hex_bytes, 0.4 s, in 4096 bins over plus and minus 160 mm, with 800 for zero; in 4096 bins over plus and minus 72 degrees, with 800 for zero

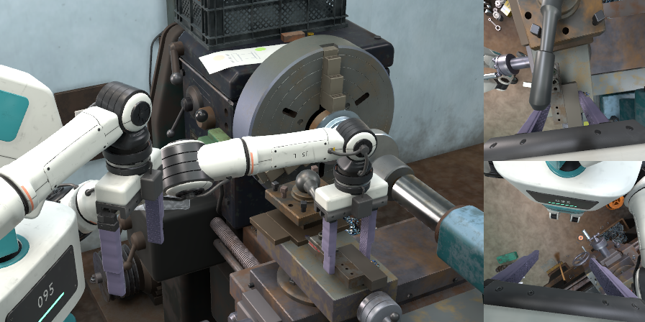R -167 731 1003, 0 100 0, 32 0 95, 128. L 191 910 1243, 0 100 0, 90 0 44, 68. Camera 1113, 0 49 87, 100 1 0

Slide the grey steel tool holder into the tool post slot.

8008008008008008000008087FE7A58008008008C7
